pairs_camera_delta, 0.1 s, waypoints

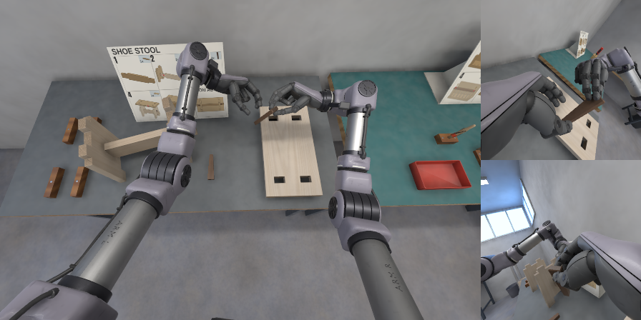R 104 -154 596, -83 53 16, -55 -83 -11, 6, tips 15 36 124, 21 57 125, 5 57 125, -12 43 55, -28 40 51. L 40 -173 644, 55 82 17, -68 56 -48, 37, tips 15 -20 124, 23 -72 125, 5 -72 125, -11 -40 65, -27 -37 58. Base. Camera 781, 0 -36 -93

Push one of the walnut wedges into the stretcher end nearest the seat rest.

R: position x=+22 y=-14 z=-34 rotation rx=-4.6 ry=+6.5 rz=+3.2 grip=-6 thumb thumb_x=+4 thumb_y=+28 thumb_z=-13 index index_x=-1 index_y=-15 index_z=-6 middle middle_x=+0 middle_y=-14 middle_z=-7 ring ring_x=+0 ring_y=+0 ring_z=+0 little little_x=+0 little_y=+0 little_z=+0 | L: position x=-5 y=-25 z=-49 rotation rx=+0.4 ry=-0.5 rz=-0.2 grip=-1 thumb thumb_x=+0 thumb_y=-1 thumb_z=+0 index index_x=+0 index_y=+0 index_z=+0 middle middle_x=+0 middle_y=+0 middle_z=+0 ring ring_x=+0 ring_y=+0 ring_z=+1 little little_x=+0 little_y=+0 little_z=+1 | base forward=+0 left=+0 turn_left=+0.0
